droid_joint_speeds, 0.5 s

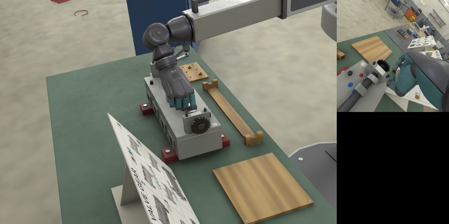R joints -6 89 277 37 -91 -93, 769 188 168, 0 0 -100, -16 99 0, 0, tips 18 37 104, 19 61 104, 7 33 70, -8 29 64, -17 31 56. Torso joints 711. Base. Camera 1052 1185 850, -19 -81 -55, -95 30 -12

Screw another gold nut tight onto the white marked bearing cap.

[0.00, 0.00, -0.002, 0.00, 0.00, 0.00, 1.00, 0.001, 0.002, -0.002, 0.001, -0.002, -0.001, 0.000, 0.000, 0.000, 0.000, 0.000, 0.000, 0.000, 0.000, 0.000, 0.000, 0.000, 0.000, 0.000]
